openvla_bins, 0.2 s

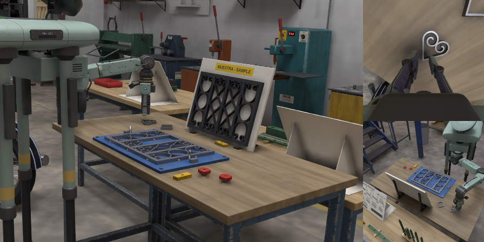R -183 -48 2312, -5 98 22, -2 21 -98, 26. Base. Camera 1359, 4 -98 -22

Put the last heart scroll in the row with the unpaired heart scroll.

128 130 128 128 128 128 55 128 128 128
